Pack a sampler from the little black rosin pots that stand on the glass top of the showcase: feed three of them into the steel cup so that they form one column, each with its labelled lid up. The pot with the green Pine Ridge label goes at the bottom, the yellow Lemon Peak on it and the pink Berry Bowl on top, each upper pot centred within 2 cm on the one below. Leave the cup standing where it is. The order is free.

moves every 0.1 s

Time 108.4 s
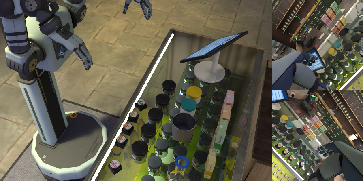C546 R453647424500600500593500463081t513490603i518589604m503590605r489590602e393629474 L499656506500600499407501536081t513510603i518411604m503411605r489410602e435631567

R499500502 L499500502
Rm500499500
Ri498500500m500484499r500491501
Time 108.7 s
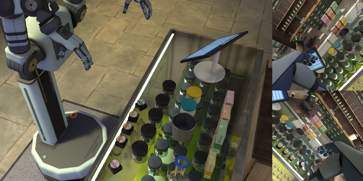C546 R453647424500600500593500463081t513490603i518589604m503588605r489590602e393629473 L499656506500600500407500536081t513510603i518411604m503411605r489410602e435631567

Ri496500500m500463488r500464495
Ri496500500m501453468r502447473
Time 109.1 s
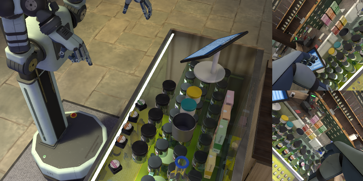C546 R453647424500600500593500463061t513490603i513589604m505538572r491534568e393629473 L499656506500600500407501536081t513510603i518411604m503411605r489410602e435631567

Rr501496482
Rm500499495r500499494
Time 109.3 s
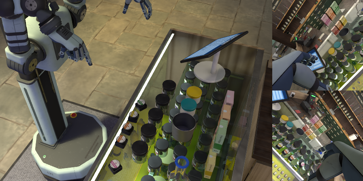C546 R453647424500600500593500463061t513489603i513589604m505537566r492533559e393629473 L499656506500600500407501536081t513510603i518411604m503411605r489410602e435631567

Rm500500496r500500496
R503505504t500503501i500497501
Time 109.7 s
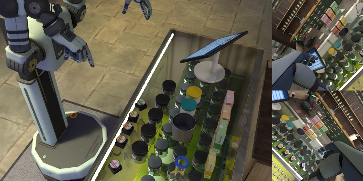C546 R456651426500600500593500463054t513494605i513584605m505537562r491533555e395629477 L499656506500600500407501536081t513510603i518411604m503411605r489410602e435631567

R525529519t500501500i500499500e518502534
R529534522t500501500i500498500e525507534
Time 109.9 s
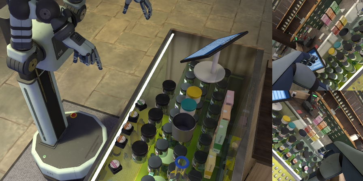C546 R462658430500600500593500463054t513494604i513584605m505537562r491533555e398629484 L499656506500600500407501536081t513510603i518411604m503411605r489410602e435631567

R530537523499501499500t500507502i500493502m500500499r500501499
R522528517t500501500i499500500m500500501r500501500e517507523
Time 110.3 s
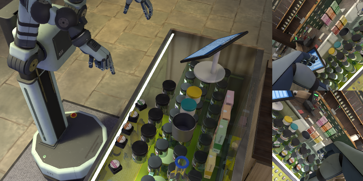C546 R471667436501600500593499463051t513496605i513582606m505537563r491534555e404631494 L500656506500600500407500536081t513510603i518411604m503411605r489410602e435631567

Re487495496
R505509505500500500500t500502500i500499500
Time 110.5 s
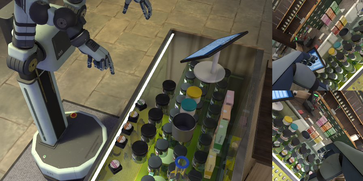C546 R470667435501600500593499462052t513495605i513583605m505537563r491534556e401630493 L499656506501600500407501536081t513510603i518411604m503411605r489410602e435631567

R520524515t500503500i500498500
R524527517t500510501i500491501m500500498r500500498e514506512
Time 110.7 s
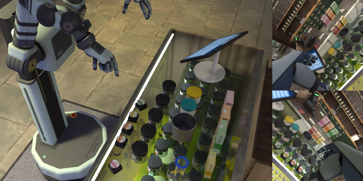C546 R475673439501600500593500463048t513498605i513581606m505537563r491534556e404631496 L499656506501600500407501536081t513510603i518411604m503411605r489410602e435631567

R513515510t500501500i500499500m501500500r500499500e501501504
R501503503t500498499e492497497
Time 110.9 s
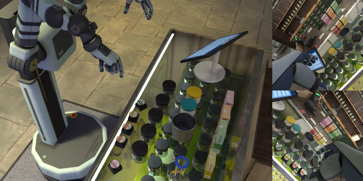C546 R478675440500600500593500462044t513501605i513578606m505537562r491533555e404632497 L500657506500600500407500536081t513510603i518411604m503411605r489410602e435631567

R503508505t500497499i500503499m500500501r500500501e496499499
R517523514t500504500i500496500m500500499r500501500e510504506
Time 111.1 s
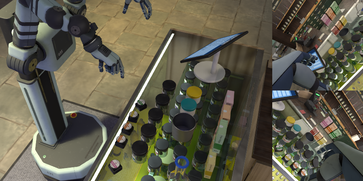C546 R479678442501600500593499462047t513499604i513580606m505537563r491533556e403631496 L499656506501600500407501536081t513510603i518411604m503411605r489410602e435631567

R530535521t500502500i500500499m499500500e518508508
R535539523t500503500i500498500e516507504
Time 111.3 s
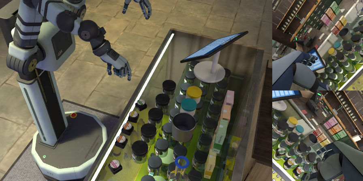C546 R486686446501600500593499463043t513501605i513578605m505537562r491534555e407633498 L499656506500600500407501536081t513510603i518411604m503411605r489410602e435631567

R532539523t500504500i500496500e512506499
R529539522499501499500t500507501i500492501m500500499e513505495
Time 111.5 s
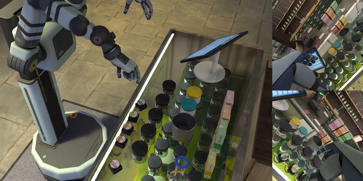C546 R494694451501600500593499462040t513504605i513575605m505537562r491534555e410634498 L500657506500600500407500536081t513510603i518411604m503411605r489410602e435631567

R525541520t500515500i501484500m501500497r500500498e515506492
R523543517t500501500i500499500m501500500r500499500e518507488
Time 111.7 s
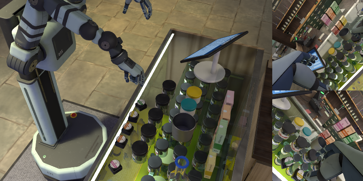C546 R499703455501600499592499462027t513512605i513566606m505537561r491534554e413635496 L499656506500600500407501536081t513510603i518411604m503411605r489410602e435631567

R519546514t500499499i500500499m500500501r500500501e519509483
R513546510i499505499r500500501e517509479
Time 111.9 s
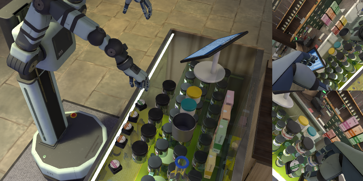C546 R504714458501600499592499462032t513509605i513570605m505537562r491534555e417637493 L500656506500600499407501536081t513510603i518411604m503411605r489410602e435631567

R507540506t499498500e515508480
R502529502e511506483
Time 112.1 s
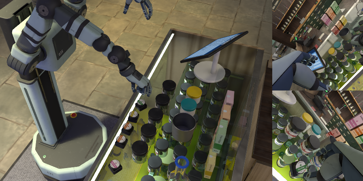C546 R505722459501600499592499461034t513508605i512571605m505537562r491534555e420639488 L500656506500600500407500536081t513510603i518411604m503411605r489410602e435631567

R499517501e507505488
R498507501
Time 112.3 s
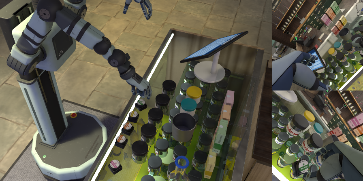C546 R505725459501600499592498461034t512507605i512571605m505537562r491534555e421639486 L499656506500600500407500536081t513510603i518411604m503411605r489410602e435631567

hold
hold
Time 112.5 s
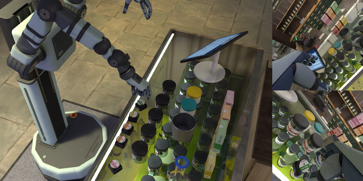C546 R505725459501600499592498461034t512507605i512571605m505537562r491534555e421640486 L499656506500600500407501536081t513510603i518411604m503411605r489410602e435631567

R500500501
R500504500
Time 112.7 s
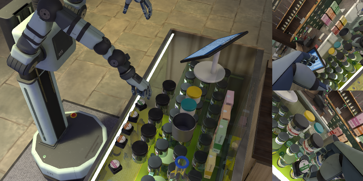C546 R505725459502600499592498461034t512507605i512571605m505537562r491534555e421640486 L499656506500600500407501536081t513510603i518411604m503411605r489410602e435631567

R499511500
R499516499i500498501
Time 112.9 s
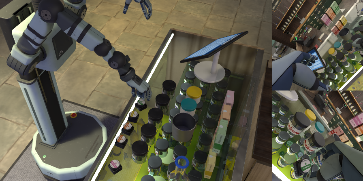C546 R505728459502600499592498461034t512507605i512571605m505537562r491534555e422640485 L499656506500600500407501536081t513510603i518411604m503411605r489410602e435631567

R499518499t501505500i501493501r500500499
R499517500t500501500i500498500r500499500
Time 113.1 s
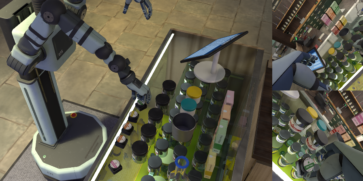C546 R505732458501600499592498461030t513509605i513567606m505537562r491534555e424642485 L500656506500600500407501536081t513510603i518411604m503411605r489410602e435631567

R499515501t500503500i500499500r500500501
R499511501t500504499i500496499r501500500
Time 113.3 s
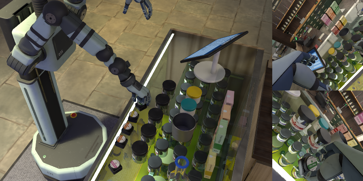C546 R505735458501600499592498461030t513510605i513568605m505537562r492534556e426643484 L500656506500600500407500536081t513510603i518411604m503411605r489410602e435631567

R499506501t500500499i500498500r500501500
Rt500502500i500496500
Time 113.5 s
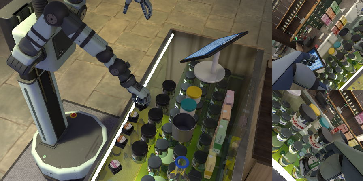C546 R505736458502600499592498461027t513511604i513565605m505537562r492534555e426644484 L499656506500600500407500536081t513510603i518411604m503411605r489410602e435631567

Rt500504500i500496500
Ri500495500
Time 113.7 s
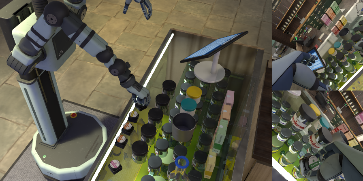C546 R505736458502600499592498461024t513513604i513563605m505537562r492534555e426644484 L499656506500600500407501536081t513510603i518411604m503411605r489410602e435631567

Rt500505500i500495500r500499500
Rt500501500i500499500
Rt500505500i500495499r500500499
Rt500509499i501491498m500500497r500500497
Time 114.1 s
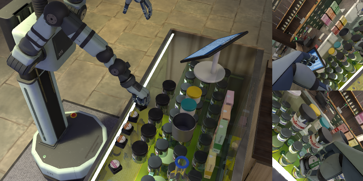C546 R505736458502600499592498461022t513514605i513561605m505537562r492534555e426644484 L499656506500600500407501536081t513510603i518411604m503411605r489410602e435631567

Rt500512498i501489497
R498500501r500500498
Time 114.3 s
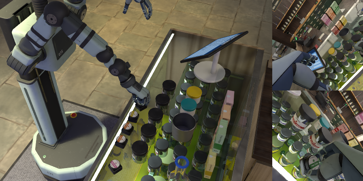C546 R505736458501600499592498461021t512515604i513561605m505537559r492534553e426644484 L500656506500600500407501536081t513510603i518411604m503411605r489410602e435631567

Rt501512498i501489498m500500497r500500498
Rr500500498
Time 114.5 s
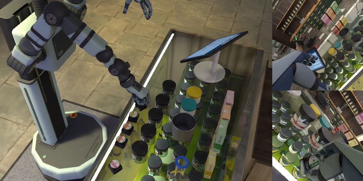C546 R505736459501600499592498461021t512515604i512561605m505537558r492534552e426644484 L499656506500600500407500536081t513510603i518411604m503411605r489410602e435631567

Rm500500497r500500498
R499499500
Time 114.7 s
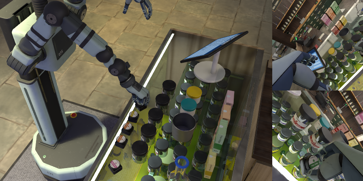C546 R505736459501600499592498461021t512515604i512561605m505537556r492534551e426643484 L499656506500600500407500536081t513510603i518411604m503411605r489410602e435631567

R499492500i502488498m500500498r500500498
R499483501
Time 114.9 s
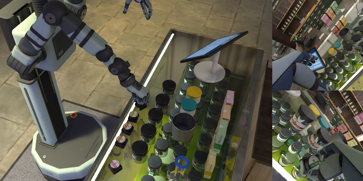C546 R505733458501600499592498461021t512515604i513561605m505537555r492534549e426643484 L500656506500600500407500536081t513510603i518411604m503411605r489410602e435631567

R500471501m500500498r500501498
R501461499
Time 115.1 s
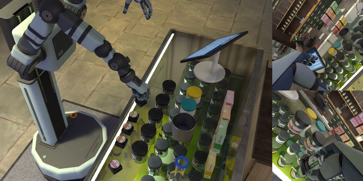C546 R505726458502600499592498461021t513515604i513560605m505537554r492534548e423641485 L500656506500600500407500536081t513510603i518411604m503411605r489410602e435631567

R508456493500500499500
R517457486499500498500m500501499r500501499
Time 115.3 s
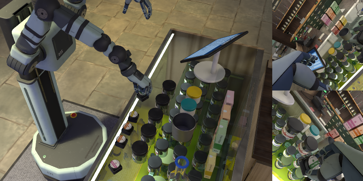C546 R507716456503600499592497461021t513515604i513560606m505537554r492535548e420639485 L499656506500600500407501536081t513510603i518411604m503411605r489410602e435631567

R528470477498501495500
R536484470497503493500
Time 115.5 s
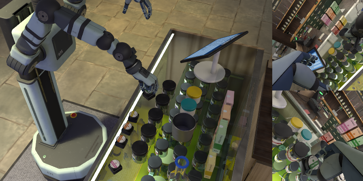C546 R514711450507600497591493460021t513515604i513560606m505538553r492536547e421640482 L499656506500600500407501536081t513510603i518411604m503411605r489410602e435631567

R540494467496503492500
R541497467496503492500
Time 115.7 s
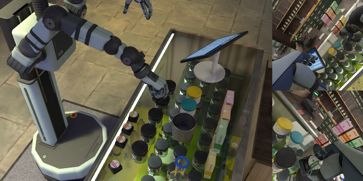C546 R524710443512599494590487458021t513515604i513560606m505538553r492536547e427644479 L500656506500600500407501536081t513510603i518411604m503411605r489410602e435631567

R541499468496502491500
R539500468497502492500
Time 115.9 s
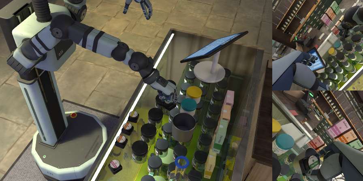C546 R533710435518598491588480457021t513515604i513560606m505538553r492536547e433651474 L500656506500600500407501536081t513510603i518411604m503411605r489410602e435631567

R535502472498502495500
R531503476499501497500
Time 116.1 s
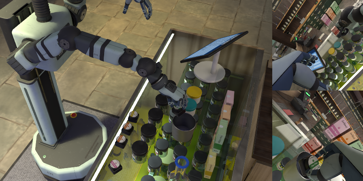C546 R540710429520598490587478456021t513515604i513560606m505538553r492536547e439660470 L499656506500600500407501536081t513510603i518411604m503411605r489410602e435631567

R524503482
R517502486
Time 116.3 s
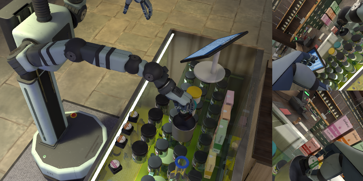C546 R545711425520597490587478456021t513515604i513560606m505538553r492536547e443670466 L500656506500600500407500536081t513510603i518411604m503411605r489410602e434631567

R510501492
hold
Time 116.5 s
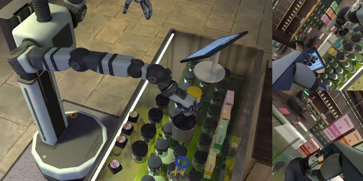C546 R547712423520597490587477456021t513515604i513560606m505538553r492536547e446679463 L500656506500600500407500536081t513510603i518411604m503411605r489410602e434631567

hold
hold
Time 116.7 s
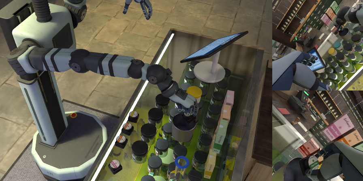C546 R547711423520597490587477456021t513515604i513560606m505538553r492536547e446681463 L499656506500600500407500536081t513510603i518411604m503411605r489410602e434631567

Rt502512498r500501499
hold
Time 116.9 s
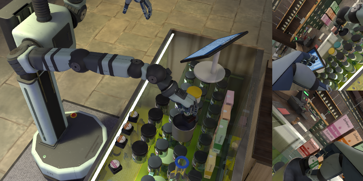C546 R547711423521597490587477456021t513515604i513560606m505538553r492536547e446680463 L499656506500600500407501536081t513510603i518411604m503411605r489410602e434631567

hold
R497500502
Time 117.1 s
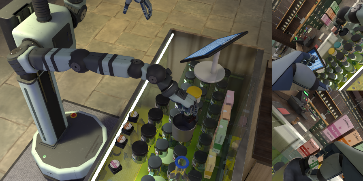C546 R547711423521597490587477456021t513515604i513560606m505538553r492537546e446681463 L500656506500600500407500536081t513510603i518411604m503411605r489410602e434631567

hold
hold
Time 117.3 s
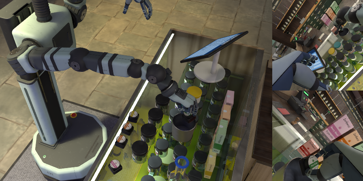C546 R547711423521597490587477456021t513515604i513560606m505538553r492537546e446679463 L499656506500600500407500536081t513510603i518411604m503411605r489410602e434631567

hold
hold
R495502500501500502500
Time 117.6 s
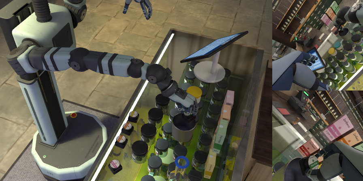C546 R547711423521597490587477456021t513515604i513560606m505538553r492537546e446679463 L499656506500600500407501536081t513510603i518411604m503411605r489410602e434631567

R493506499502500504500
R494515500502500504500
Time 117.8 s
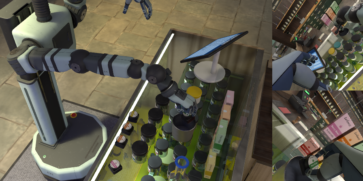C546 R546712423518598491588480456021t513515604i513560606m505538553r492537546e447682462 L499656506500600500407501536081t513510603i518411604m503411605r489410602e434631567

R496524501502500504500
R497528501
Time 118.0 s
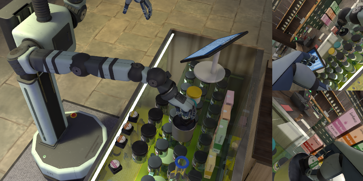C546 R546717423515599493588483456021t513515604i513560606m505538553r492537546e447686462 L499656506500600500407501536081t513510603i518411604m503411605r489410602e434631567

R498529501501500502500
R498524502
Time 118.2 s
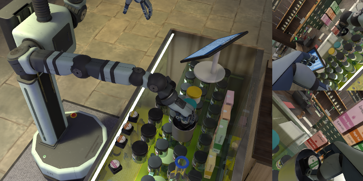C546 R546724423514599493588485456021t513515604i513560606m505538553r492537546e448688462 L500656506500600500407500536081t513510603i518411604m503411605r489410602e434631567

R498521501
R498514501e503515499
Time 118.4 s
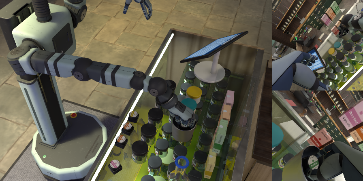C546 R546728422513599494588486455021t513515604i513560606m505538553r492537546e448690461 L500656506500600500407500536081t513510603i518411604m503411605r489410602e434631567

R498511502500500500500t501509498i500492498e502520498 Le502501499
R497506502t500503500i500497500e502512497
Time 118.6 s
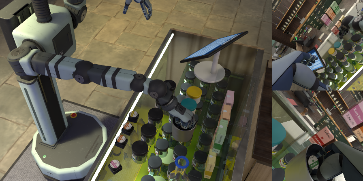C546 R546731423513599494588486455021t514515604i513560605m505538553r492537546e448694461 L499656506500600500407501537081t513510603i518411604m503411605r489410602e434632566

R497502501t500499500i501500500e500502499 Le503497501
Ri501500500e501498499
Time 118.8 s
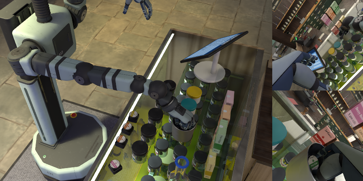C546 R546732422512599494588486455023t513514605i513561606m505538553r492537546e448695461 L499656506500600500407500536081t513510603i518411604m503411605r489410602e434631566

Rt500499500i500501500
hold
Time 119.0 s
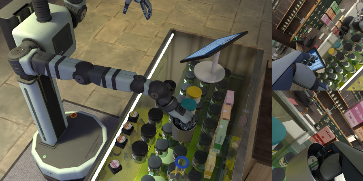C546 R546732422513599494588486455024t513513605i514562606m505538553r492537546e448694461 L499656506500600500407501536081t513510603i518411604m503411605r489410602e434631567

hold
Rt500501500
